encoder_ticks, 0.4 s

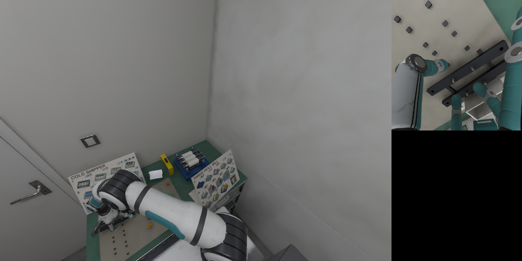R joints -38 69 72 0 39 44, 558 388 85, 0 0 -100, 99 -11 0, 58, tips 0 -36 147, 111 -36 131, 22 30 147, -23 30 147, -111 -36 131. Torso joints 872. Base. Camera 16 142 1033, 67 -44 -60, -55 -83 0
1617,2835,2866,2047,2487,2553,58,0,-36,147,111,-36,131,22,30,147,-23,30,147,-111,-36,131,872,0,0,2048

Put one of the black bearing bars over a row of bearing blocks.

1633,2890,2785,2055,2517,2525,40,0,-28,146,113,-36,129,17,23,146,-16,23,147,-113,-37,129,872,0,0,2048
